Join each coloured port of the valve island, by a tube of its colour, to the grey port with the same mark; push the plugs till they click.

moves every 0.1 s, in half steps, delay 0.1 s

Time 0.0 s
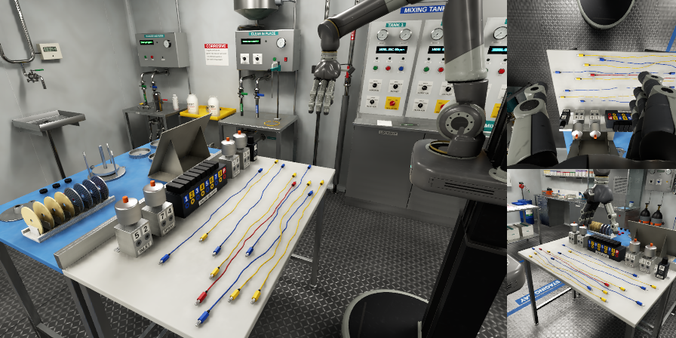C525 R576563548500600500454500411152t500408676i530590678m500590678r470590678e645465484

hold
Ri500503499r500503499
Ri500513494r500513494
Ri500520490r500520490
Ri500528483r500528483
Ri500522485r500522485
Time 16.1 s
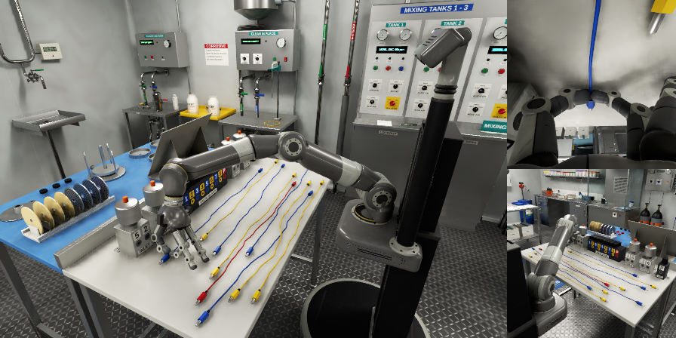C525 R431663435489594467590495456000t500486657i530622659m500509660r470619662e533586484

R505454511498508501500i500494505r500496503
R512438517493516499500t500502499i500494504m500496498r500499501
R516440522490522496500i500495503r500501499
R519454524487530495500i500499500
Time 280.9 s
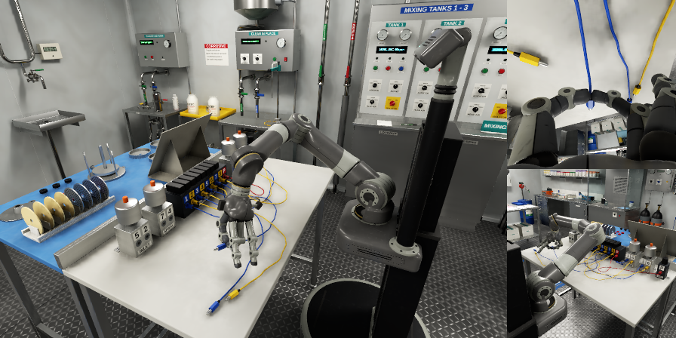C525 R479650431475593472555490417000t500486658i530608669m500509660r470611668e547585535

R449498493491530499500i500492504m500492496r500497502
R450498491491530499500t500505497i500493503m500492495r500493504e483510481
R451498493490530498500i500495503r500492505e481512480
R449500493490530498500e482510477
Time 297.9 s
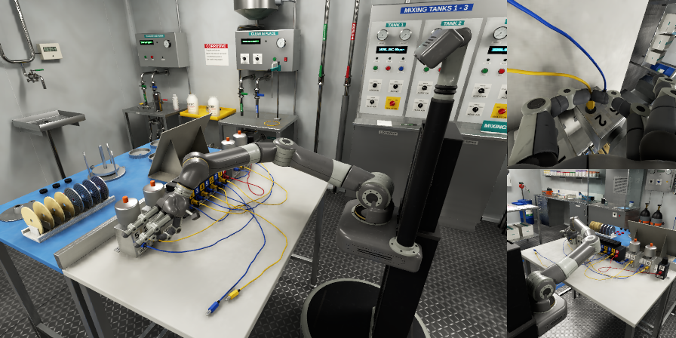C525 R420652440453577457462439431000t500486658i530610668m500509660r470610669e532608528

hold
hold
hold
R493500505501502502500
R492500506502504504500i500498501r500498501
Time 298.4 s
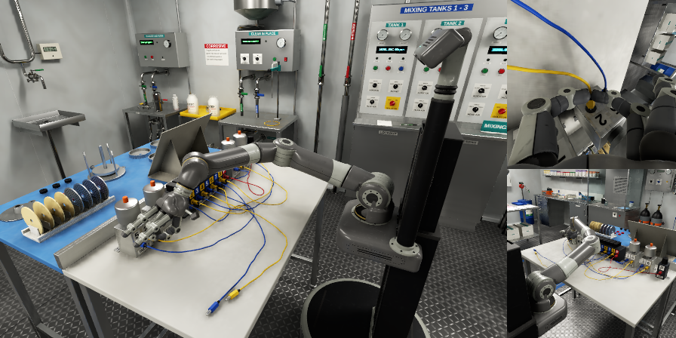C525 R420652441453577457462439431000t500486658i530610668m500509661r470610669e532608528

R492500508502504504500i500497502m500495497r500497501e499506503
R494500507502502504500i500497502r500497502
R491500508
R488498512
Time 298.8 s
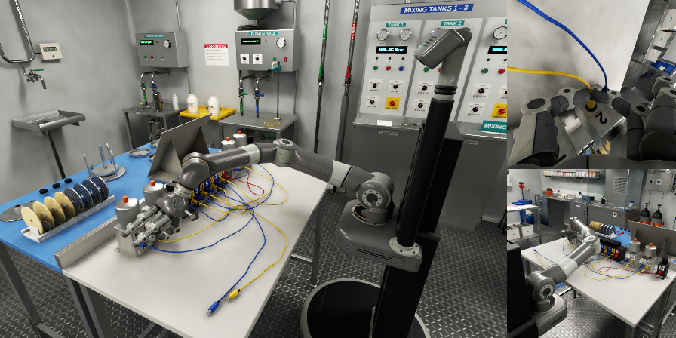C525 R419652441451577459462439431000t500486658i530607670m500509661r470607670e532609528

R487500514
R484500518
R482498519
R484500518
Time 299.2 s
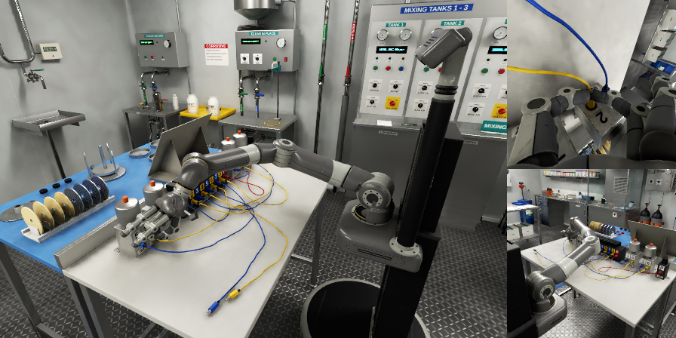C525 R418652442451577459462439431000t500486658i530606670m500509661r470606671e532610527

R486500519
R484500520i500499501r500499500
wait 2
R491500510t500501499i500501499m500496497r500502499
R497500503t500497500i500509494m500503499r500509494
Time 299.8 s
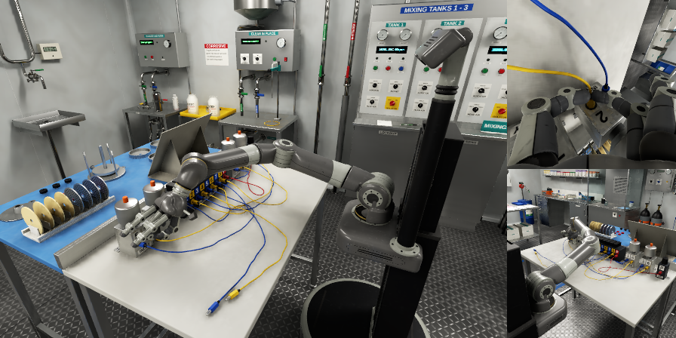C525 R417652442451577459462439431001t500486658i530606671m500510661r470605671e531610527

R498500501t500491501i500515489m500510499r500517488
R501496502t500489502i500515488m500512500r500517487
R505488507t500489501i500511491m500512500r500511492
R513476505t500494500r500505496
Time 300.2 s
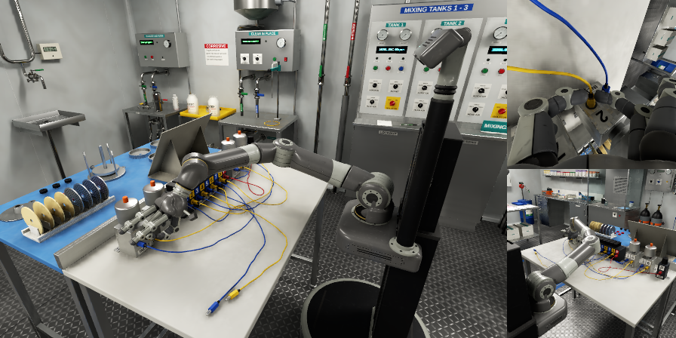C525 R417652442450577459462439431013t500480658i530618662m500517660r470620661e532609528

R528454499503494501500t500498499m500503500
R541436493505486502500m500500501e518466512
R545434483511478504500m500499500e514468503
R544442475513470505500
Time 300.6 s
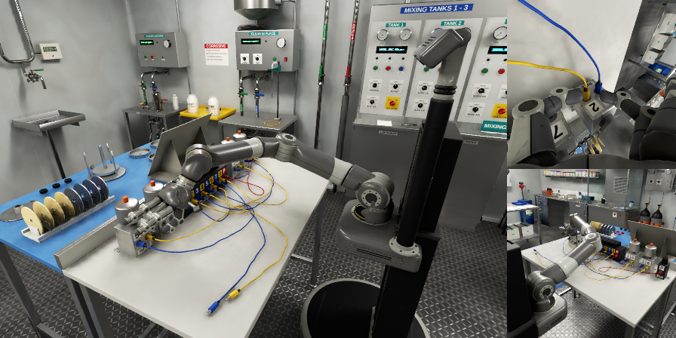C525 R423643442451577458466439428026t500475657i530624657m500524660r470625657e535603530

R544452466515466504500
R543460464515466504500
R545470457515466504500
R546476454516466506500e500482480
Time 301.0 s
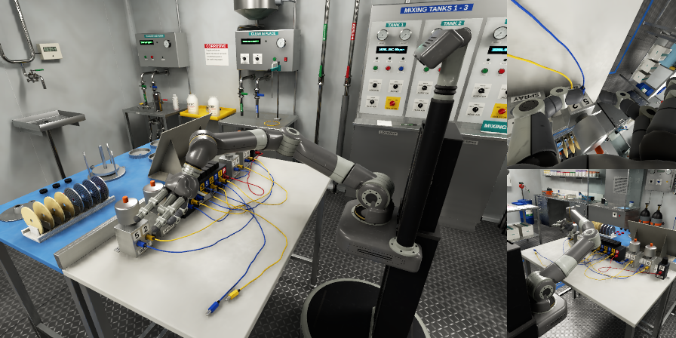C525 R433632435458580456488447416025t500475657i530624657m500523660r470625657e537596527

R548480454514468507500
R548486454513468505500
R549492453515466504500
R549496451516466506500
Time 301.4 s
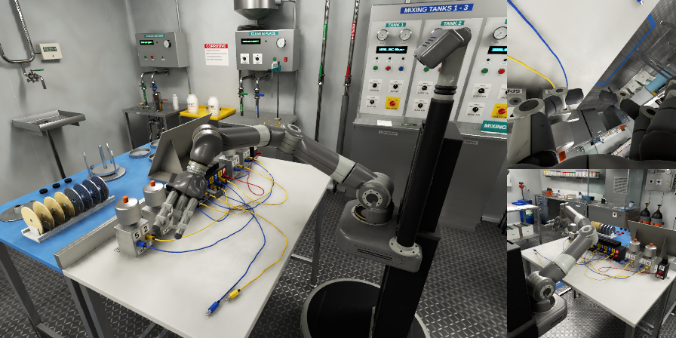C525 R444627425465583455513457411025t500475657i530624657m500523660r470625657e537592523

R549500451516468506500e495490474
R549502451515468504500
R549508451513466505500
R549512453514466507500
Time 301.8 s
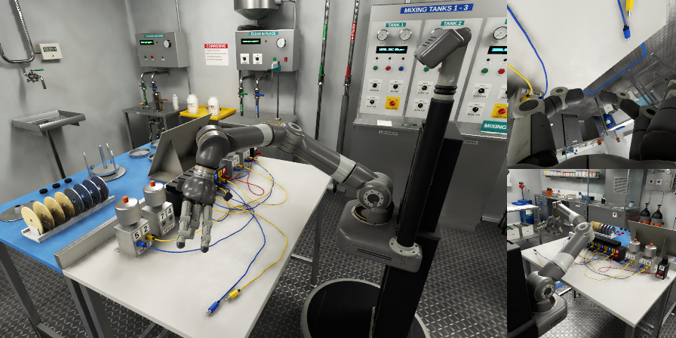C525 R455627414473586458538469413025t500475657i530624657m500523660r470625657e536589517

R548516455515466504500
R548520454515468504500e493498468
R545528457516468506500e491502469
R543534458514466507500
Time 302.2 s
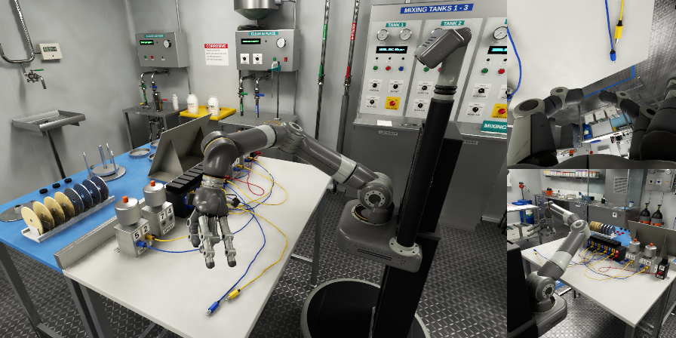C525 R466631403479590462561481423025t500475657i530624657m500523660r470625657e535587510

R542540460513466505500
R541550463515468504500
R536562467512476503500
R528568473508484503500e484526487
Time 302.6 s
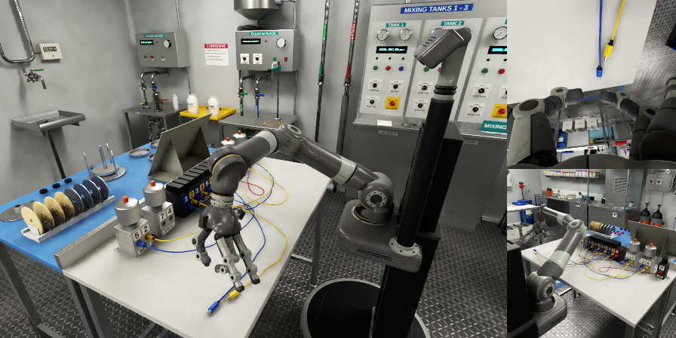C525 R476641395484593467580493440025t500475657i530624657m500523660r470625657e533587504

R514558487503492503500
R507538495
R504516498
hold
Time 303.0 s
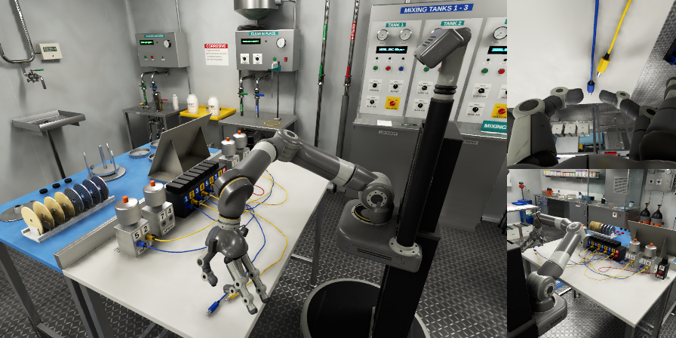C525 R480653391484594470584497446025t500475657i530624657m500523660r470625657e531592502

hold
R501500502
R500502500t500504500m500496500
R498512496t500501500i500499501m500498499r500499501
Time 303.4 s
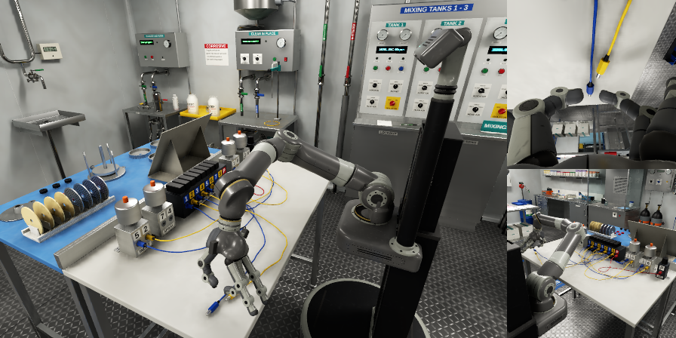C525 R480654391484594469584496446025t500475657i530624657m500523660r470625657e531592502

R497522493t500502499i500495505m500496498r500494505
R496530491t500499500i500501500m500499500r500500499
R496532491t500501500i500498502m500497500r500498502
R498530494t500502501i500502498m500499502r500504497
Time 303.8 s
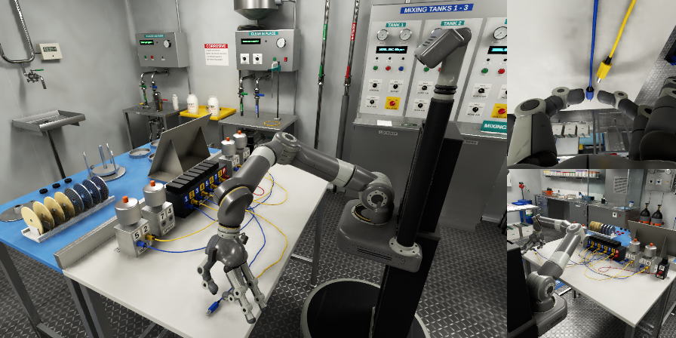C525 R479659389484594470584496446020t500477657i530623658m500519659r470622659e530594501

R499524498t500501500m500499500r500501499
R499516498t500503499i500499501m500497499r500497502
R500508500t500502500i500504496m500501500r500501499e496512502
R500504500i500504497m500501501r500503497
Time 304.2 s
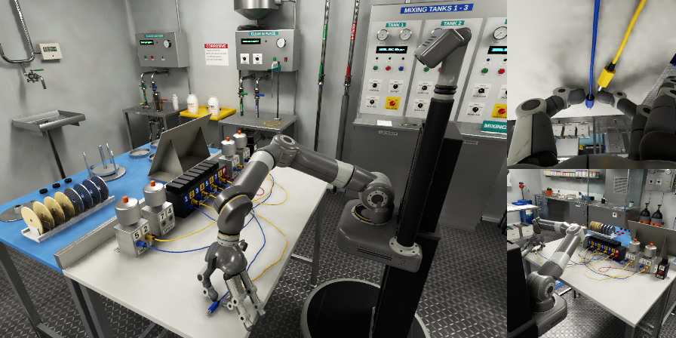C525 R479664388484594470584496446015t500479657i530621660m500517659r470619662e528596500

Rr500506494
Ri500502498
Rt500500501r500503497
Rt500503501m500496500r500505495
Rt500504501m500495500
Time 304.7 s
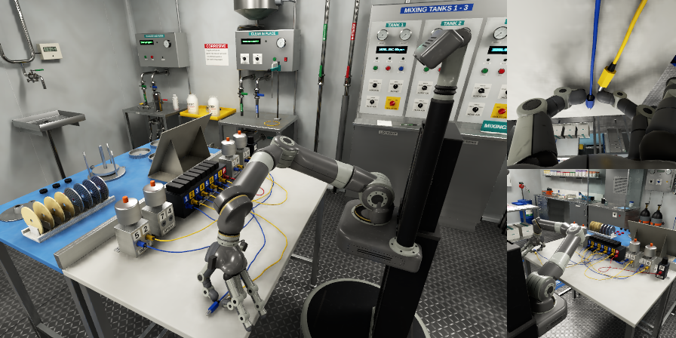C525 R478664388484594470584497446015t500480657i530625657m500518660r470619662e528597500

Rm500495500
Rt500503501m500495500
Rt500503501m500495500
Rt500503501m500495500
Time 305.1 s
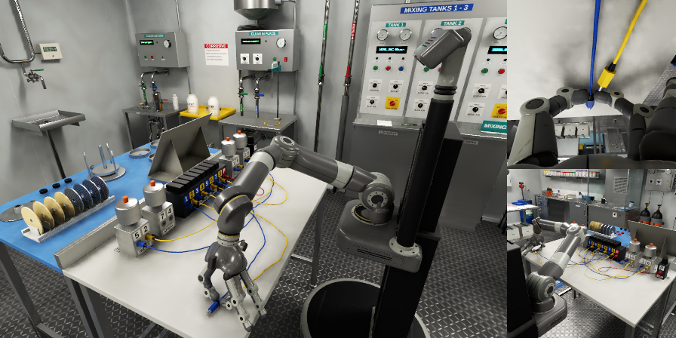C525 R478664388484594470584497446006t500484657i530625657m500513660r470619662e528597500

Rt500503501m500495500
Rt500499500m500499499
Rt500501499i500496503m500496498r500504497
Rt500502499i500493506m500495497r500501500
